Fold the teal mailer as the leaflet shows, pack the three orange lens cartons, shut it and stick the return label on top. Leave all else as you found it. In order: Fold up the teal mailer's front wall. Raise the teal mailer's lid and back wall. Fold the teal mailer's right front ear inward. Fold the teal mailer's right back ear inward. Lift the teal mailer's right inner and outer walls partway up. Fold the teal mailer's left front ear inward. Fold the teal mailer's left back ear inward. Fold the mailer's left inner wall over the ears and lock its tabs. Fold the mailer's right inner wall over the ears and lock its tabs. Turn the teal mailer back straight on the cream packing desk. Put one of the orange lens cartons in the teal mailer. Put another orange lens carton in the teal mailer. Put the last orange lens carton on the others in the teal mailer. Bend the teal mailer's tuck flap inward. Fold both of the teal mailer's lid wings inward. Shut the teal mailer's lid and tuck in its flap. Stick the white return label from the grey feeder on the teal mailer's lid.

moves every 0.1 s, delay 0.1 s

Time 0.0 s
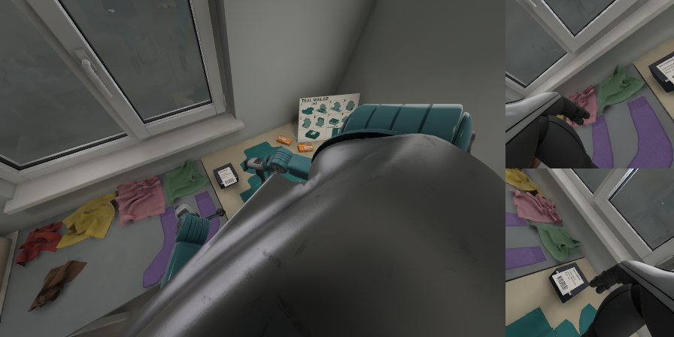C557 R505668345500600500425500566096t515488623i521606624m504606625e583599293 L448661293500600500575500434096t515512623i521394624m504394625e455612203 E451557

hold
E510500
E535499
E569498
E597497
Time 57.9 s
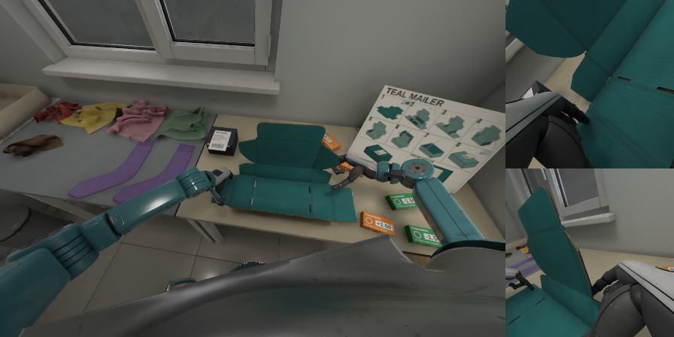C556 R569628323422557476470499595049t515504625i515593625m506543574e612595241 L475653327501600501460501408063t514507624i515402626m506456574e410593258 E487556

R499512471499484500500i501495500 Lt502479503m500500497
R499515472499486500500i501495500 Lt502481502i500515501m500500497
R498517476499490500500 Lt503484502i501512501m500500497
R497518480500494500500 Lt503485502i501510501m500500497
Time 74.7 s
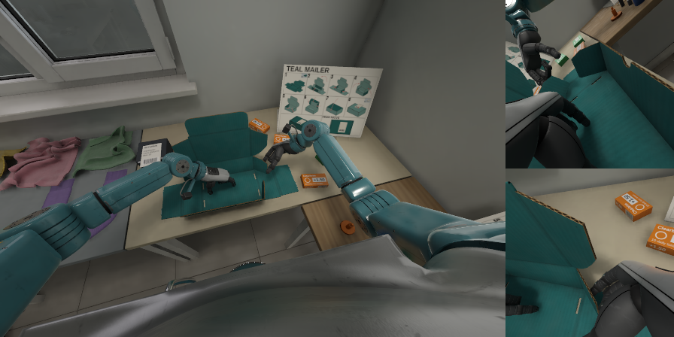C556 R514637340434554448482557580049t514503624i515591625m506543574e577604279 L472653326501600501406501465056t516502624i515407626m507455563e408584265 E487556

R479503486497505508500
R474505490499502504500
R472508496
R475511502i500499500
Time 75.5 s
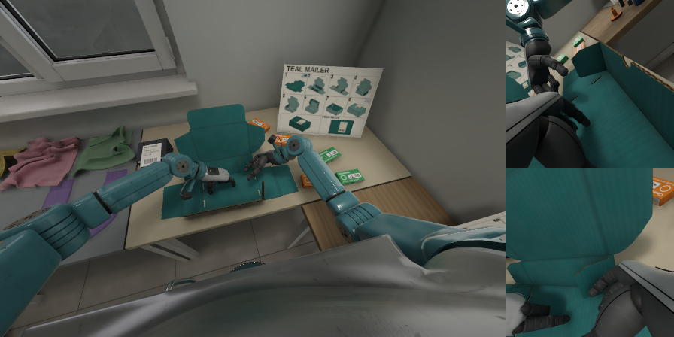C556 R497642337427547450482557580048t516503624i515589625m506543574e568607276 L472653326500600501406501465056t516502624i515407626m507455563e408584266 E487556

hold
Ri500502500
hold
Ri500502500
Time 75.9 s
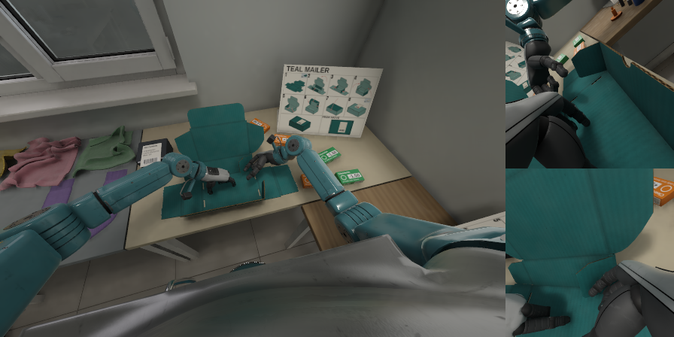C556 R497642337427547450482557580048t516503624i515589625m506543574e568607276 L472653326500600501406501465056t516502624i515407626m507455563e408584266 E487556

hold
hold
hold
R503500500
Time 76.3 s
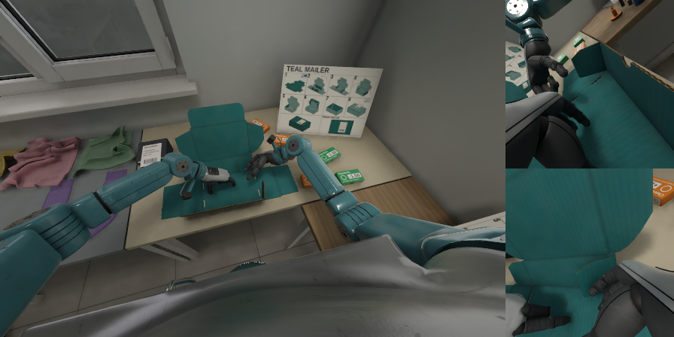C556 R497642337427547450482557580049t515503624i515590626m506543574e568607276 L472653326500600501406501465056t516502624i515407626m507455563e408584266 E487556

R511498497i500502499
R521496495
R530496498
R535497503
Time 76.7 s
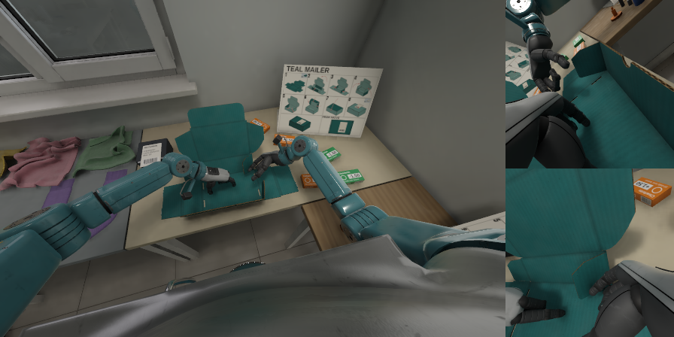C556 R503640336427547450482557580049t515503624i515591625m506543574e572607274 L472653326500600501406501465056t516502624i515407626m507455563e408584266 E487556

R537497508502498499500i500499500
R534494512505495498500i500498501
R527489511508490496500
R521485509511488495500
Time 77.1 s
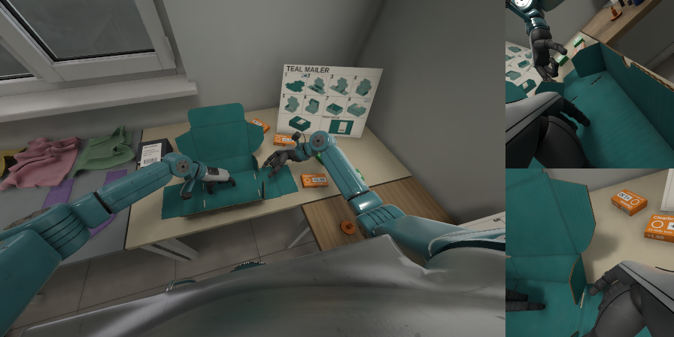C556 R518638339431551449479553582049t515503624i515591625m506543574e580605274 L472653326500600501406501465056t516502624i515407626m507455563e408584266 E487556

R518483507513487494500
R517483507513486495500
R515487506512485495500
R512491506512485496500
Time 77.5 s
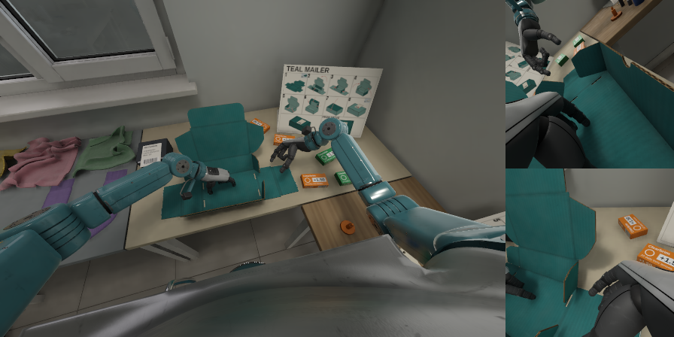C556 R527631342447567448464538585049t515503624i515590626m506543574e587600279 L472653326500600501406501465056t516502624i515407626m507455563e408584266 E487556

R508496505512485497500
R506499504511484499500
R504501504510484499500
R503502504510484499500
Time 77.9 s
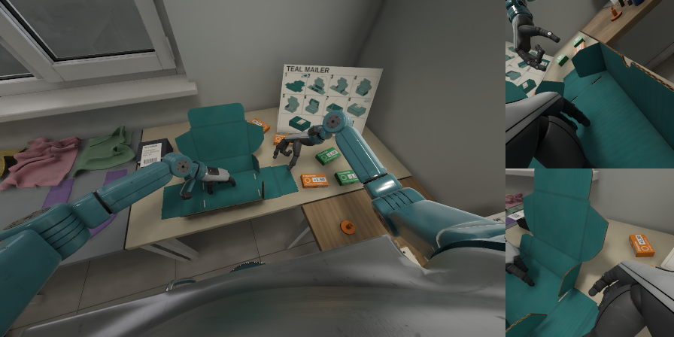C556 R531630343460576449449527581049t515503624i515590626m506543574e588598282 L472653326501600501406501465056t516502624i515407626m507455563e408584266 E487556

R502502503511484499500
R502503503511484499500
R502504503510484499500
R502505503510483499500
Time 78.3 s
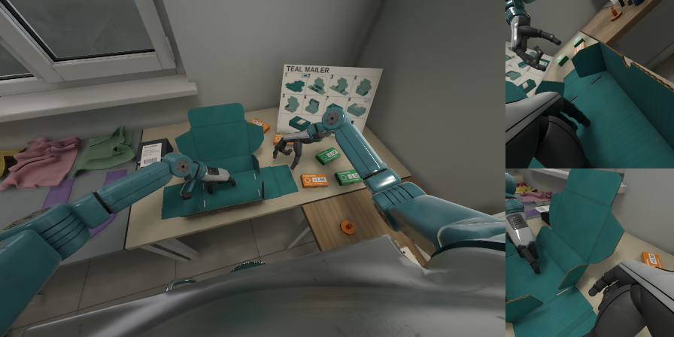C556 R532632344474585455429514569049t515503624i515590626m506543574e588596285 L472653326500600501406501465056t516502624i515407626m507455563e408584266 E487556

R502505503510483500500
R501505503510484500500
R501506502510484500500
R502506501510484500500
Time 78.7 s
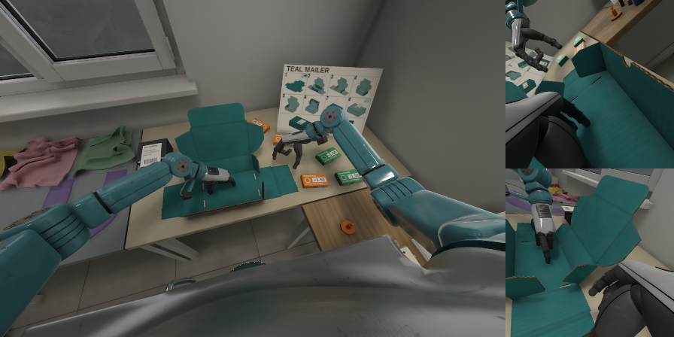C556 R533634345484592463414505551049t515503624i515590626m506543574e588594287 L472653326501600501406501465056t516502624i515407626m507455563e408584266 E487556

R503506501510483500500
R503506500510483501500
R503507500510484502500
R504508499510484502500
